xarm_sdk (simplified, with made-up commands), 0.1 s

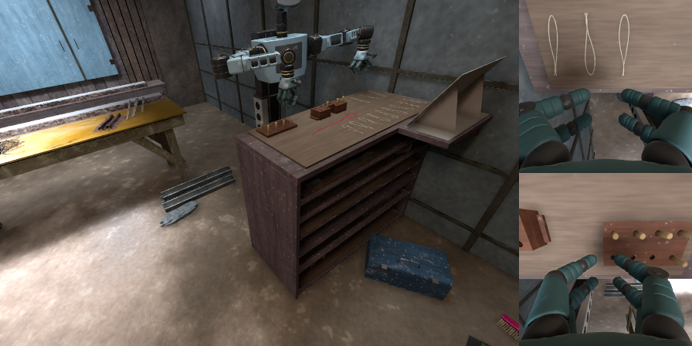R 378 -219 996, 1 1 -100, 1 -100 -1, 22, tips 19 -19 131, 19 19 131, -19 19 131, -19 -19 131. L 343 358 1024, 0 0 -100, 0 -100 0, 34, tips 19 25 109, 19 -25 110, -19 -25 110, -19 25 110. Base. Camera 1301 -957 1403, -71 41 -57, 55 83 -8
right.set_servo_cartesian([378.0, -219.2, 995.9, -179.5, -0.3, 0.6])
right.set_gripper_position(166)
right.move_thumb(18.7, -18.8, 130.9)
right.move_index(18.6, 19.3, 131.1)
right.move_middle(-18.6, 18.7, 130.6)
right.move_ring(-18.6, -18.9, 130.8)
left.set_servo_cartesian([343.4, 357.9, 1024.4, 179.8, 0.0, 0.1])
left.set_gripper_position(259)
left.move_thumb(18.6, 25.1, 109.4)
left.move_index(18.6, -25.1, 109.6)
left.move_middle(-18.6, -25.1, 109.6)
left.move_ring(-18.6, 25.1, 109.6)
base.move(0.0, 0.0, 0.0)

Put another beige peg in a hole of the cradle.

right.set_servo_cartesian([361.0, -287.7, 991.5, -180.0, 0.0, 0.6])
right.set_gripper_position(169)
right.move_thumb(18.7, -19.3, 130.2)
right.move_middle(-18.6, 18.0, 130.5)
right.move_ring(-18.6, -18.2, 130.7)
left.set_servo_cartesian([343.3, 357.5, 1024.5, 179.9, 0.0, 0.1])
left.set_gripper_position(261)
left.move_thumb(18.6, 25.0, 109.5)
left.move_index(18.6, -25.4, 109.7)
left.move_middle(-18.6, -25.4, 109.7)
left.move_ring(-18.6, 25.4, 109.7)
base.move(-0.2, 0.0, 0.0)
